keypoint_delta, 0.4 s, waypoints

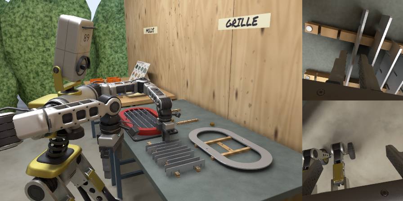R -139 413 703, 0 100 0, -18 0 -98, 110. L 56 537 1118, 0 100 0, 38 0 -93, 21. Base. Camera 569, -1 27 96, 100 4 0

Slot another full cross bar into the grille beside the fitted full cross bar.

L500498500492500519507500480
